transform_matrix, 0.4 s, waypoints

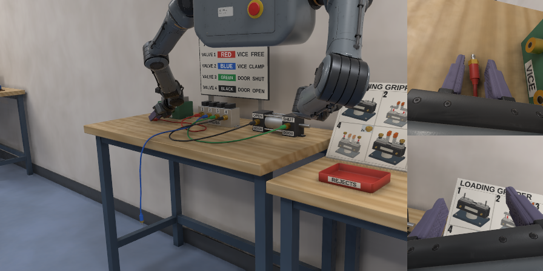R 292 -147 1066, 99 2 17, -4 -93 36, 94. L 395 844 870, 9 84 -54, 99 -11 0, 34. Base. Camera -1043 -644 1230, 76 62 -22, 62 -78 -4
right matrix: -0.165 -0.043 0.985 0.292 0.359 -0.933 0.020 -0.147 0.918 0.357 0.170 1.066; gripper: 0.094
left matrix: 0.060 0.994 0.095 0.395 0.538 -0.112 0.836 0.844 0.841 0.001 -0.541 0.870; gripper: 0.034
base: 0.000 0.000 0.000

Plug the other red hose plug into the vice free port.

left matrix: 0.059 0.994 0.095 0.395 0.537 -0.112 0.836 0.844 0.841 0.001 -0.541 0.870; gripper: 0.000
